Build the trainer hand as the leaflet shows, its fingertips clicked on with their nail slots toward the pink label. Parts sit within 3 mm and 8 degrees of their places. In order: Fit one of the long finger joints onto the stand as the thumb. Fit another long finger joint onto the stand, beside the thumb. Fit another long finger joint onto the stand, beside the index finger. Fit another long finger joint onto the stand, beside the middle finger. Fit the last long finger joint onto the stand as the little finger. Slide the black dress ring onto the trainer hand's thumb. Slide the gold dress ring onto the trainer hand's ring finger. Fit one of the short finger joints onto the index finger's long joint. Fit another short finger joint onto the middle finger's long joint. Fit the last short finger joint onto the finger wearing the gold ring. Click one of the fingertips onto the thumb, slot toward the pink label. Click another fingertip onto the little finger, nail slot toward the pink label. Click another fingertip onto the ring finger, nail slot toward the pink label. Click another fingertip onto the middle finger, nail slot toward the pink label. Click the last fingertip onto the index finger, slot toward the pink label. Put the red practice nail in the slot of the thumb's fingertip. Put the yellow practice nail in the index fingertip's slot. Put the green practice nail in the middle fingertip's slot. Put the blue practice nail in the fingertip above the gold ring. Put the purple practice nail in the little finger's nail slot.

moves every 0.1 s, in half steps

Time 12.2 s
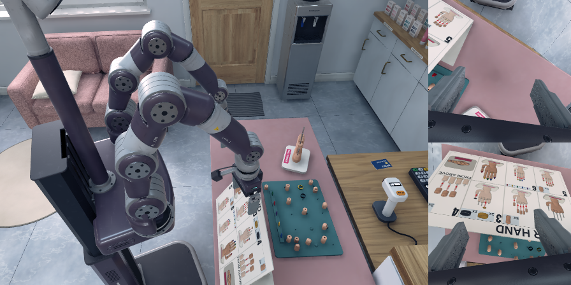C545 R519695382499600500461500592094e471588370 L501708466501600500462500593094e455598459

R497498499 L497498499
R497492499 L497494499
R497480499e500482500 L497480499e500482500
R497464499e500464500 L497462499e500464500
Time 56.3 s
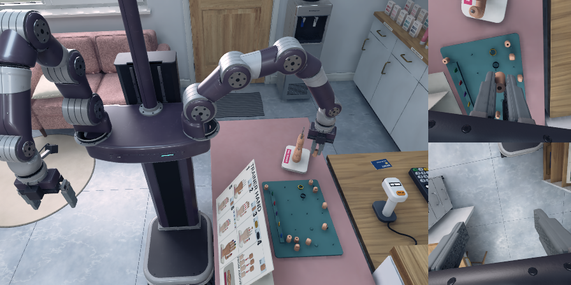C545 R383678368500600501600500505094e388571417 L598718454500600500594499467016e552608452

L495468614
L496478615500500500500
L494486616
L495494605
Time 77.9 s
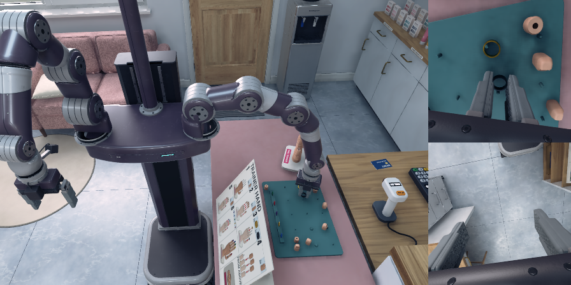C545 R383678368500600501600500505094e388571417 L593770439500600500594500466021e561652440

L497420504
L497396508
L496386511
L497380512
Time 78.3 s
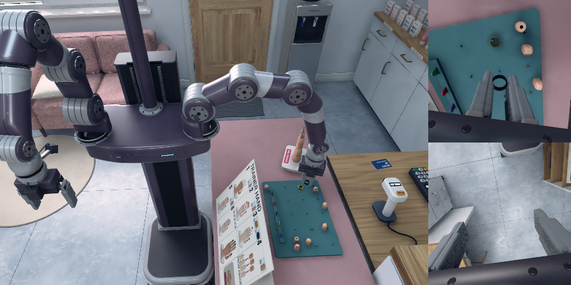C545 R383678368500600501600500505094e388571417 L593748441501600500594499466021e560631441

L498380519499500503500
L498380528
L496394546
L494412570
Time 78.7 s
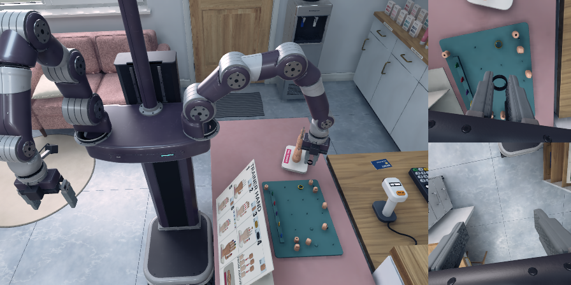C545 R383678368500600501600500505094e388571417 L592724449501600500594499466021e553611446

L492440593
L492464608
L492484604
L494496589
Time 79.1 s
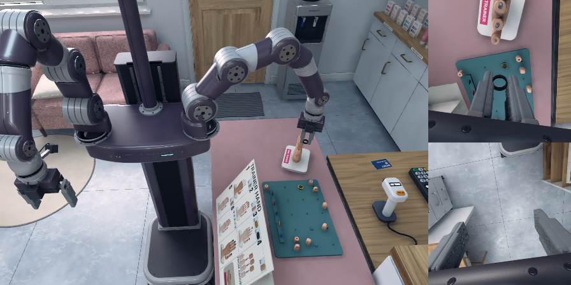C545 R383678368500600501600500505094e388571417 L591717471500600499594500466021e548606458

L495500567
L494498543
L495498522
hold
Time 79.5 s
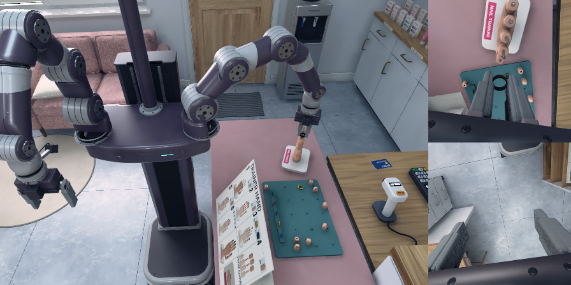C545 R383678368500600501600500505094e388571417 L590717479500600500594500466021e548607464

hold
hold
hold
L497516499
L497536499
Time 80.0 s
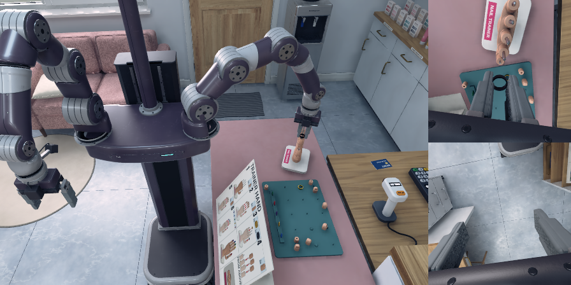C545 R383678368500600501600500505094e388571417 L590720479499600500594501466021e548608465

L500546500
L500550500
L499550498
L497548499
